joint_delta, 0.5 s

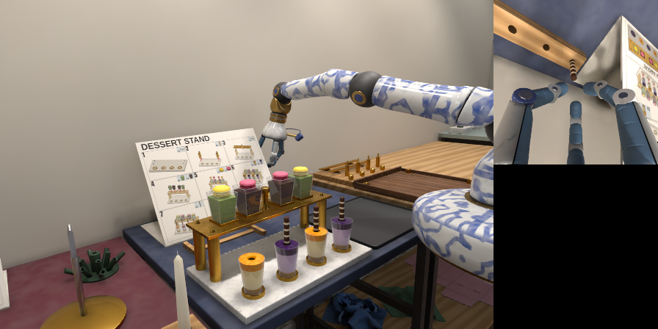R joints -11 71 -29 29 39 76 -95, 749 96 138, 15 18 -97, -2 98 18, 25, tips 0 -21 146, 18 10 146, -18 10 146. Torso joints 525. Base. Camera -156 869 399, 78 -58 -22, -60 -80 -4

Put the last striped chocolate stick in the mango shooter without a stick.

R488506484530522469486499t500500500i500500500m500500500 B500500500
